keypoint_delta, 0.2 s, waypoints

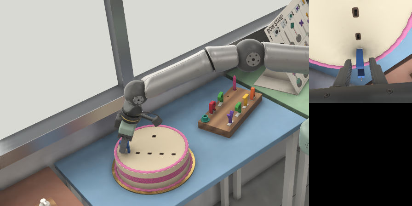R -204 992 1219, -31 95 5, -17 0 -99, 34. Camera 1882, -6 56 82, 99 10 0

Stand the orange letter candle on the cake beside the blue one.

R505459502503500503500500503
